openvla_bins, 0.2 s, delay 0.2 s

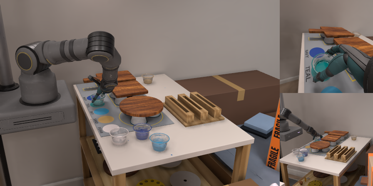R -210 21 1443, -56 67 49, 33 -36 87, 74, tips 12 -5 105, 20 82 105, 5 82 105. Base. Camera 616, 0 -92 -38

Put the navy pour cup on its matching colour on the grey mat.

144 116 103 126 128 124 253 128 128 128 128 130 127 128 128 128 128 128 128
